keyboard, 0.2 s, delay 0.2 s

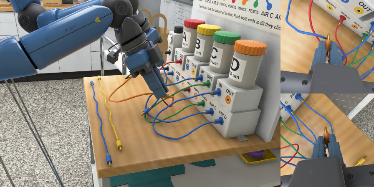R 66 270 544, 52 84 -10, -32 8 -94, 11. L 72 267 764, 49 84 21, 60 -15 -79, 11. Base. Camera 415, 2 46 89, 100 -5 0

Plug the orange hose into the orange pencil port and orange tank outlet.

R> d19 r3 s1 q6 x11 L> d29 f2 s5 k1 e7 l1 x11
